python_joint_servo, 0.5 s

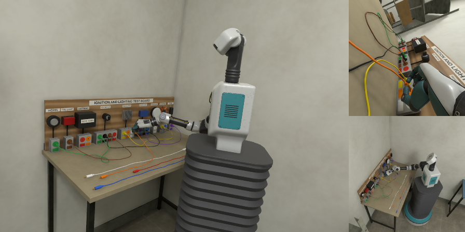R joints 6 40 97 66 -35 -61, 558 -392 60, 62 -13 -77, 61 70 38, 2, tips 17 34 107, 18 57 108, 7 45 63, -10 43 56, -22 42 51. Torso joints 339. Base. Camera 108 1040 555, 13 -97 -22, -98 -16 12
arm.servo_j([0.108, 0.706, 1.695, 1.147, -0.617, -1.060])
arm.gripper.move(0.002)
arm.move_thumb(0.017, 0.034, 0.107)
arm.move_index(0.018, 0.057, 0.108)
arm.move_middle(0.007, 0.045, 0.063)
arm.move_ring(-0.010, 0.043, 0.056)
arm.move_little(-0.022, 0.042, 0.051)
torso.move(0.339)
base.move(0.000, 0.000, 0.000)

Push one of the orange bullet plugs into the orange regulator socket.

arm.servo_j([0.274, 0.683, 1.455, 1.484, -0.742, -1.448])
arm.gripper.move(0.000)
arm.move_thumb(0.017, 0.039, 0.105)
arm.move_index(0.019, 0.051, 0.105)
arm.move_ring(-0.010, 0.042, 0.056)
